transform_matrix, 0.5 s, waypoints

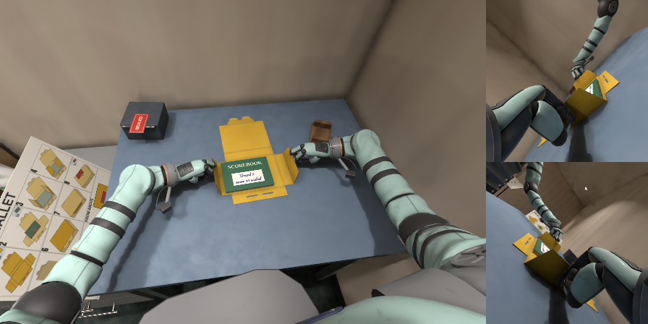R 454 -305 806, 20 56 -81, 27 76 59, 0, tips 18 37 68, 16 32 101, 5 37 62. L 475 -57 806, 10 -58 -81, -14 79 -59, 0, tips 18 -37 68, 15 -39 104, 5 -37 62. Base. Head -17 50. Camera 113 -24 1391, 54 -19 -82, -29 -96 3
right matrix: -0.940 0.274 0.201 0.454 0.340 0.758 0.557 -0.305 0.000 0.592 -0.806 0.806; gripper: 0.000; thumb: 0.018 0.037 0.068; index: 0.016 0.032 0.101; middle: 0.005 0.037 0.062
left matrix: -0.985 -0.140 0.104 0.475 -0.174 0.793 -0.584 -0.057 -0.001 -0.593 -0.805 0.806; gripper: 0.000; thumb: 0.018 -0.037 0.068; index: 0.015 -0.039 0.104; middle: 0.005 -0.037 0.062
base: 0.000 0.000 0.000
head: -0.296 0.875

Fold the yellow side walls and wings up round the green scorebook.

right matrix: -0.940 0.276 0.198 0.456 0.340 0.761 0.552 -0.297 0.002 0.587 -0.810 0.789; index: 0.015 0.038 0.104; middle: 0.005 0.037 0.063
left matrix: -0.985 -0.140 0.104 0.475 -0.175 0.795 -0.581 -0.065 -0.001 -0.591 -0.807 0.790; index: 0.014 -0.040 0.105
head: -0.294 0.874
